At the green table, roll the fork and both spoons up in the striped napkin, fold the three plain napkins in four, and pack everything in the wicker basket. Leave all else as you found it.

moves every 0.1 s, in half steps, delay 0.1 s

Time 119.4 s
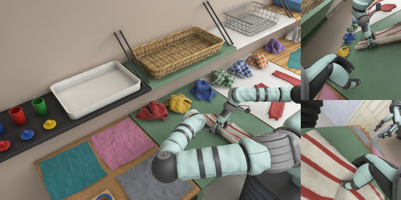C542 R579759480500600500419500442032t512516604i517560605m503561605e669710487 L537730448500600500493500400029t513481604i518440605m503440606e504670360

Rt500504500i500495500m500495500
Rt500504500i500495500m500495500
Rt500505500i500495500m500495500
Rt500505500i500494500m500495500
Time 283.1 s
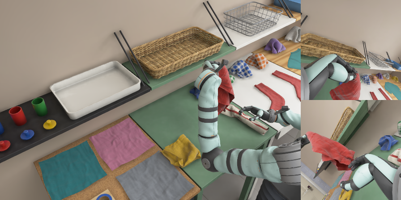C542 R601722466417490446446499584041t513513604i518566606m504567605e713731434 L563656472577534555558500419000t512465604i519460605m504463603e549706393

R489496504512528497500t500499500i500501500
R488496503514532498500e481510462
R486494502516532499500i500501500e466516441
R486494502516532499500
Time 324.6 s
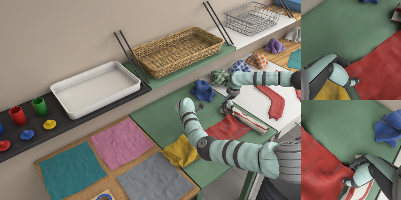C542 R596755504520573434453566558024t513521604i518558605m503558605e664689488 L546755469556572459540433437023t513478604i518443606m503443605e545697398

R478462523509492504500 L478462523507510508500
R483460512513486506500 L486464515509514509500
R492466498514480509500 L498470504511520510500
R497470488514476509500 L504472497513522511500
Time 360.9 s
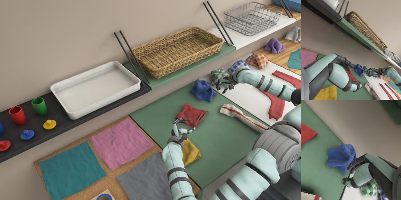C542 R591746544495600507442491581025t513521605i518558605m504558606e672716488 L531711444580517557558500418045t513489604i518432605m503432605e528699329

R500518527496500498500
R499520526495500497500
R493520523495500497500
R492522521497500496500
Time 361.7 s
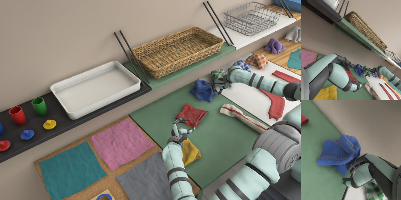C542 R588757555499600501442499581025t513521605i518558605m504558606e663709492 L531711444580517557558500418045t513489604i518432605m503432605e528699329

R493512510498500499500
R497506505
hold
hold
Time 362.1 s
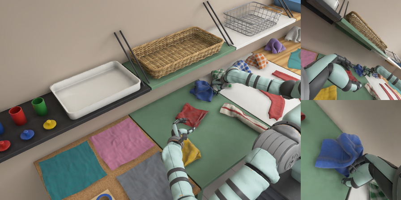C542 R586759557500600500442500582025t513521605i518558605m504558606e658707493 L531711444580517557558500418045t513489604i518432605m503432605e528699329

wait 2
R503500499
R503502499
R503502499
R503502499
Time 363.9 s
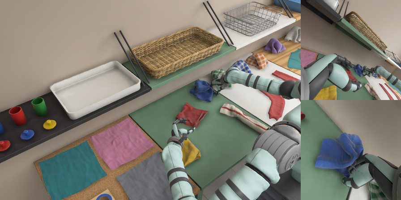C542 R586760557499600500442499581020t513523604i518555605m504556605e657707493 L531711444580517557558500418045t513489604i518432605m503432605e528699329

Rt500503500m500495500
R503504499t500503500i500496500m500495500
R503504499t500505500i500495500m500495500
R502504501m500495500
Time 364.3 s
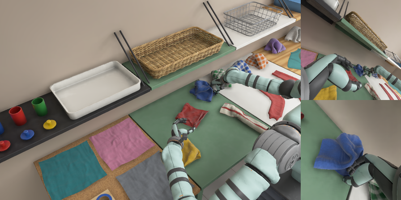C542 R585760558499600501442499581012t513526604i518551605m504550605e657706493 L531711444580517557558500418045t513489604i518432605m503432605e528699329

Rt500504500i500495500m500495500
R503504499t500505500i500495500m500494500
R503504499t500505500i500495500m500494500
R500504500t500505500i500495500m500494500
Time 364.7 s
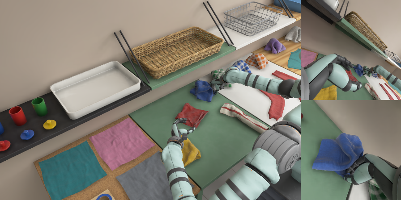C542 R585760558499600500442499582001t513531605i518546606m503544606e656706494 L531711444580517557558500418045t513489604i518432605m503432605e528699329

Rt500506499i500494499m500494499
Rt500507499i500494498
R503504499t500507498i500496499m500497499
Rt501514495i499492497m501495497
Rt502521492i498487495m501493496
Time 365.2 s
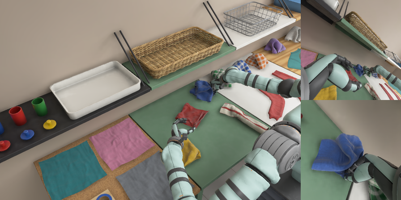C542 R585760559500600500442500581000t512531605i518542606m503540606e655705494 L531711444580517557558500418045t513489604i518432605m503432605e528699329

Rt502523491i498487494m501492496
hold
Ri498488494
R504500497
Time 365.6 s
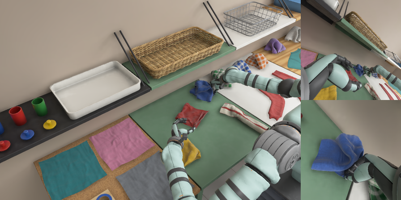C542 R585760559500600500442500582000t513532605i519540605m506540606e655705494 L531711444580517557558500418045t513489604i518432605m503432605e528699329

R505496494
R505486489504500502500
R505472485505500504500t503523490i500487494
R508464479505500504500
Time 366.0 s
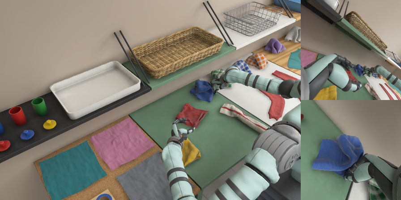C542 R585759558500600501442499581000t512532605i516541605m506540606e657707493 L531711444580517557558500418045t513489604i518432605m503432605e528699329

R507464477506500505500
R505466476506500505500
R503466475506500505500
R503468475506500505500
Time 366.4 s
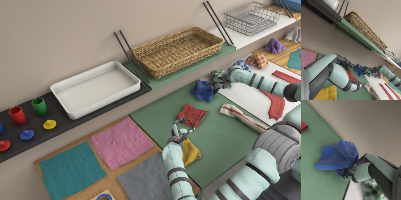C542 R586751552495600507442492581000t513532605i518541605m506540606e665712491 L531711444580517557558500418045t513489604i518432605m503432605e528699329

R503470475506500505500
R502476477
R502482483502500501500
R503490490502500501500
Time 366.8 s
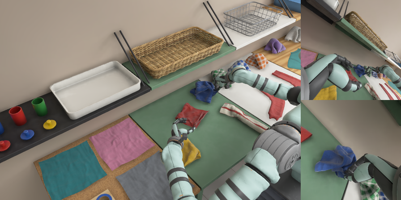C542 R586745548493599510443487581000t513532605i518541605m506540606e668714489 L531711444580517557558500418045t513489604i518432605m503432605e528699329

hold
hold
R503496499
R504490495501500503500
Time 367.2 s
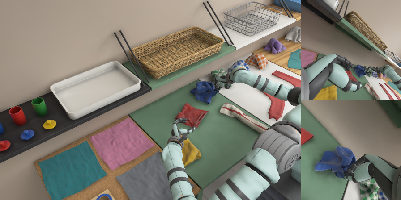C542 R586744547492599511443487581000t513532605i518541605m506540606e668715488 L531711444580517557558500418045t513489604i518432605m503432605e528699329

R507482490502500505500
R512470479505498509500
R515460469507498512500
R517448464510498516500
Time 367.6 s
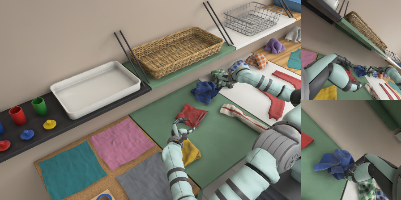C542 R587740544487598514443481580000t513532605i518541605m506540606e671716487 L531711444580517557558500418045t513489604i518432605m503432605e528699329

R517442459511498519500
R515440459508496520500
R515438460508496520500e530508488
R513436464507498517500e524504492
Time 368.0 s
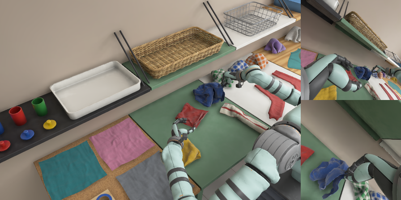C542 R591725534471593521445466576000t513532605i518540605m506540606e680720482 L531711444580517557558500418045t513489604i518432605m503432605e528699329

R512436466506496516500
R510436465498494513500
R509434467492494507500
R506432469490492506500
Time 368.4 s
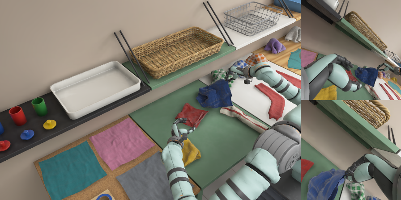C542 R592711527462590520446461575000t513532605i518540605m506540606e682720482 L531711444580517557558500418045t513489604i518432605m503432605e528699329

R506432469490492506500
R506430469490492506500
R503430470490492506500
R500430473490492506500
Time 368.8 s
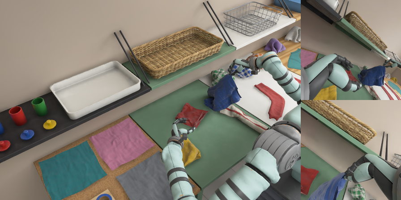C542 R593696520457590511443464574000t513532605i518540605m506540606e678717487 L531711444580517557558500418045t513489604i518432605m503432605e528699329

R496432476490492506500
R492432476488494506500
R489430477486496502500
R486428478487496500500
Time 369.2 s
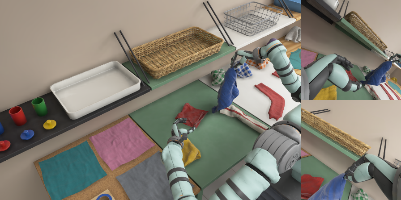C542 R590682514454589501441469575000t513532605i518540605m506540606e670709494 L531711444580517557558500418045t513489604i518432605m503432605e528699329

R484428477487494500500
R481430475485494499500
R479432474484494501500
R477434474486496502500m498492495
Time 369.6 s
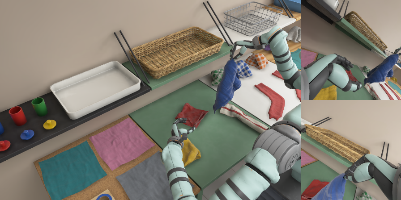C542 R586668509454588490438476575000t513532605i518540605m506540606e664698501 L531711444580517557558500418045t513489604i518432605m503432605e528699329

R474440472487496500500e464440520
R468448469486496498500e460444514
R464454465486498498500e460446510
R464460465487500498500e462452504
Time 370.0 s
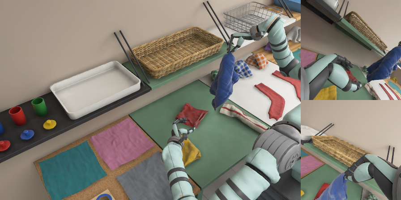C542 R578655502456587478436487576000t513532605i518540605m507540606e654681507 L531711444580517557558500418045t513489604i518432605m503432605e528699329

R466468468490498497500e465462499
R475478477494498499500e472476498
R487488485496500500500e483490498
R496494494
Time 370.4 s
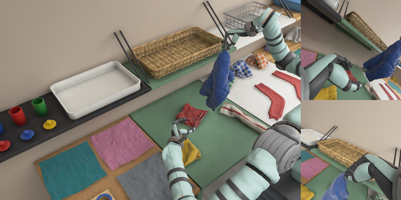C542 R572651496458586473435492576000t513532605i518540605m507540606e649674507 L531711444580517557558500418045t513489604i518432605m503432605e528699329

hold
hold
hold
hold
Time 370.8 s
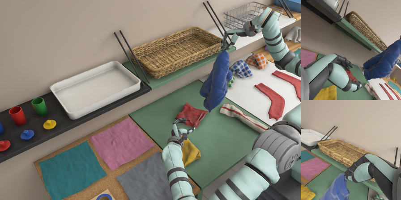C542 R572651496457586473436492576000t513532605i518540605m507540606e648674507 L531711444580517557558500418045t513489604i518432605m503432605e528699329

B492500500
B477500500
B464500500
B459500500
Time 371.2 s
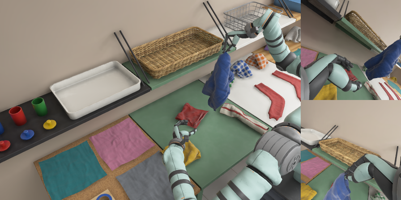C542 R574652493458586472436493576000t513532605i518540605m507540606e651674503 L534712440580517557558499418045t513489604i518432605m503432605e531699325

B464500500
B478500500
R490508517
hold
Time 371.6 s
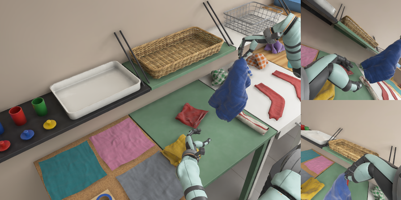C542 R585650478457586474436491576000t513532605i518540605m507540606e659674491 L544710426580517557558501418045t513489604i518432605m503432605e540699314

hold
hold
hold
hold
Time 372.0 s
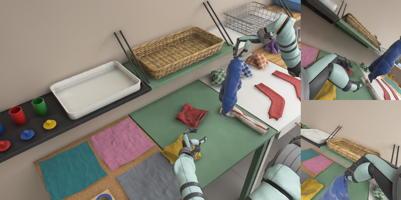C542 R582651482458586473436492576000t513532605i518540605m507540606e659674492 L542712429580517557558500418045t513489604i518432605m503432605e539699314

hold
hold
hold
hold
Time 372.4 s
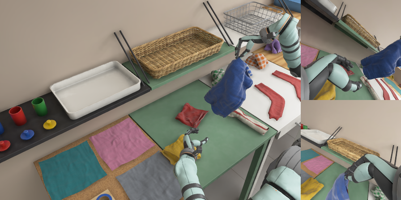C542 R583651481457586473436492576000t513532605i518540605m507540606e659674491 L542712429580517557558500418045t513489604i518432605m503432605e539699314

hold
hold
hold
hold
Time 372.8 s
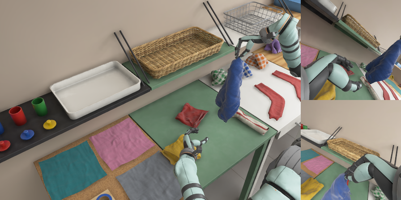C542 R583651480457586473436492576000t513532605i518540605m507540606e659674492 L542711428580517557558500418045t513489604i518432605m503432605e539699314

hold
hold
hold
hold
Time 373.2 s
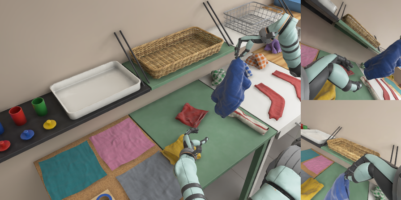C542 R583651481457586473436492576000t513532605i518540605m507540606e659674492 L542711428580517557558500418045t513489604i518432605m503432605e539699314

hold
hold
hold
hold
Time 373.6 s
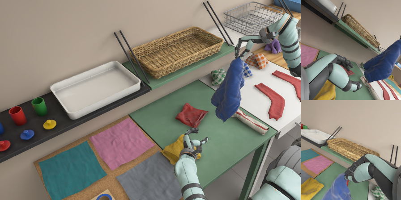C542 R583651481457586473436492576000t513532605i518540605m507540606e659674492 L542711428580517557558500418045t513489604i518432605m503432605e539699314

hold
hold
hold
hold
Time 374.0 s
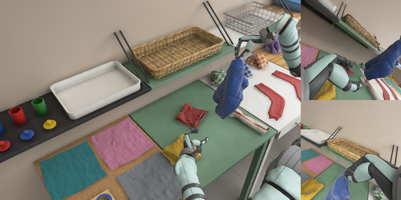C542 R583651481457586473436492576000t513532605i518540605m507540606e659674492 L542711428580517557558500418045t513489604i518432605m503432605e539699314

hold
hold
hold
hold
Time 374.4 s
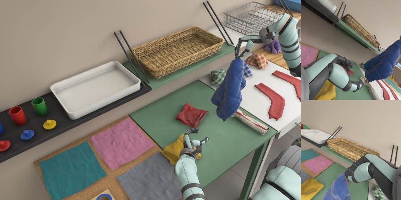C542 R583651481457586473436492576000t513532605i518540605m507540606e659674492 L542711428580517557558500418045t513489604i518432605m503432605e539699314

hold
hold
hold
hold
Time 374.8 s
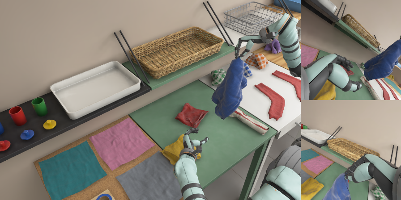C542 R583651481457586473436492576000t513532605i518540605m507540606e659674492 L542711428580517557558500418045t513489604i518432605m503432605e539699314

hold
hold
hold
hold
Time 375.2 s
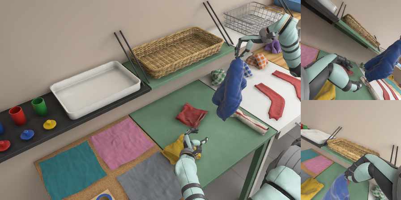C542 R583651481457586473436492576000t513532605i518540605m507540606e659674492 L542711428580517557558500418045t513489604i518432605m503432605e539699314

hold
hold
hold
hold
